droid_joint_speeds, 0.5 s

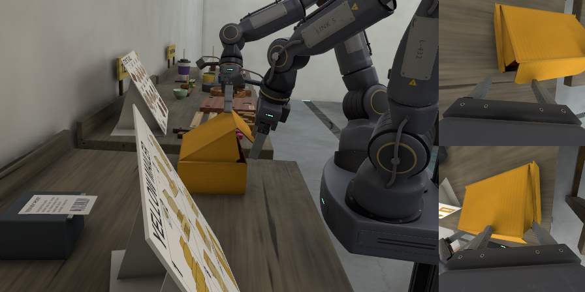R joints -26 26 -20 96 18 64 -8, 451 -80 155, -6 45 -89, 12 -88 -45, 88. L joints -18 3 3 129 -18 37 37, 354 109 131, 26 -24 -93, 6 -96 27, 88. Torso joints 417. Base. Camera 284 1014 394, 16 -94 -29, -98 -18 5

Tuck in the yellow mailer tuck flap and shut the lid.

[-0.16, -0.02, -0.06, 0.15, -0.19, -0.15, 0.17, 0.20, 0.05, 0.16, -0.06, 0.06, -0.07, -0.23, 0.00, 0.20, 0.000, 0.000, 0.000, 0.000]
